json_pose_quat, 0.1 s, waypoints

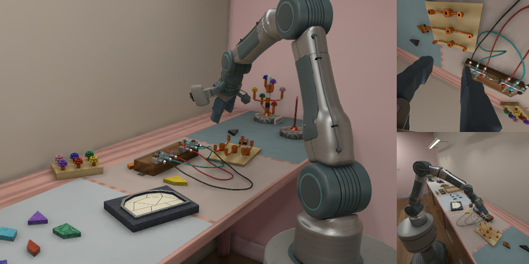R 548 -399 169, 41 -31 -86, 14 95 -28, 60. Base. Camera -200 1020 604, 48 -83 -29, -86 -51 3
{"arm": {"position": [0.548, -0.399, 0.169], "rotation": [0.221, 0.037, 0.962, -0.153], "gripper": 0.060}, "base": [0.000, 0.000, 0.000]}

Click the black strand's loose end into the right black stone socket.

{"arm": {"position": [0.543, -0.399, 0.177], "rotation": [0.243, 0.036, 0.955, -0.165]}, "base": [0.000, 0.001, 0.000]}
